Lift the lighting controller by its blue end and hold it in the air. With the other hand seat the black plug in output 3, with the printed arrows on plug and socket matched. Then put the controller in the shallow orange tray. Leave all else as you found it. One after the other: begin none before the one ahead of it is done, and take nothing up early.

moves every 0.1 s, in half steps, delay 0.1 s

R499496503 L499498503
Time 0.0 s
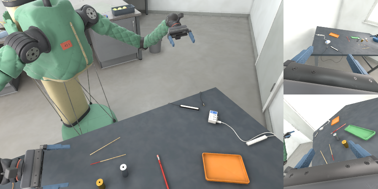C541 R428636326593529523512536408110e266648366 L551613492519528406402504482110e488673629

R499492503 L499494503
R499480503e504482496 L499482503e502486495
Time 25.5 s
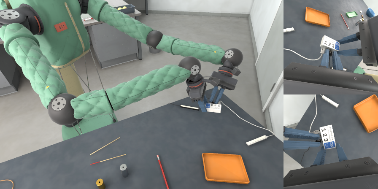C541 R561646394539591484462500407034e418608368 L570642398456568441411475537013e510618526

L496496502483500480500
L497496499482500478500
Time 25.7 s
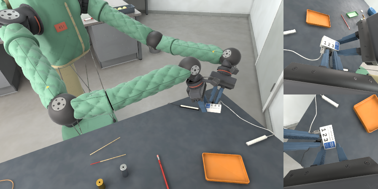C541 R561646394539591484462500407034e418608368 L570642398460567438409482538013e509621529

L498496501482498478500
L498494501486498480500
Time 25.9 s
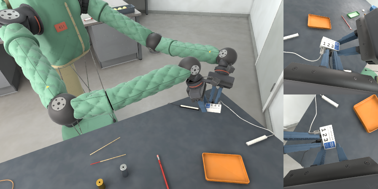C541 R561646394539591484462500407034e418608368 L570642398466566433408492539013e508625532

L496496502492500488500
hold
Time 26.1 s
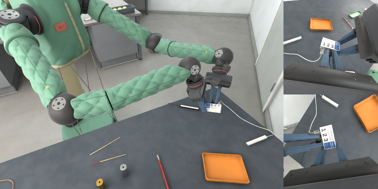C541 R561646394539591484462500407034e418608368 L570642398471565429408501539013e508628535

hold
L499498503498500501487
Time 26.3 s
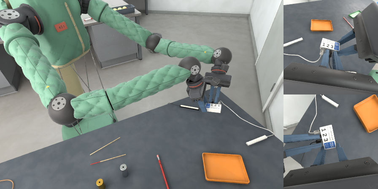C541 R561646394539591484462500407034e418608368 L570642398472564429408503539013e508629536

hold
L499496503500500500500
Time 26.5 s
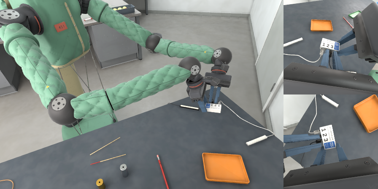C541 R561646394539591484463500407034e418608368 L570642398472564428408503539013e508629536

hold
hold
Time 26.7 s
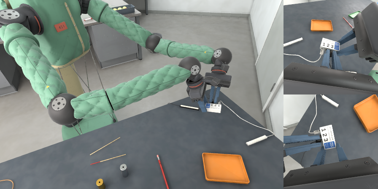C541 R561646394539591484463500407034e418608368 L570642398472564428408503539009e508629536

hold
L497496499
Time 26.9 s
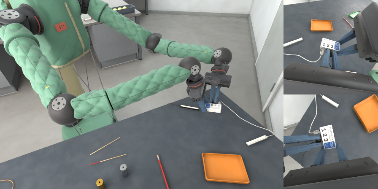C541 R561646394539591484463500407034e418608368 L570642398472564428408503539009e508629536

L496496497
L495496494
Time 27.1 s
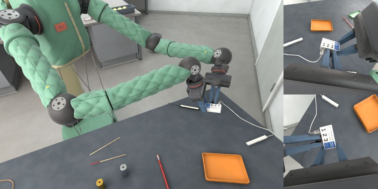C541 R561646394539591484462500407034e418608368 L570642398472564428408503539009e508629536

L494496492
L493496490
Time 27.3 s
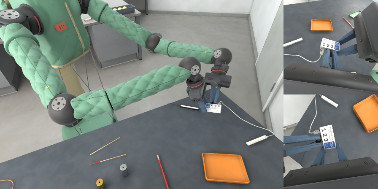C541 R561646393539591484462500408034e418608368 L570642397472564429408503539009e508629536

L493496490
hold
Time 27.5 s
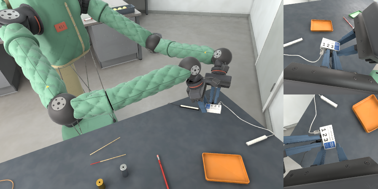C541 R561646393538591483461500408034e418608368 L570642397473565429408503539009e508628535

hold
L496496500
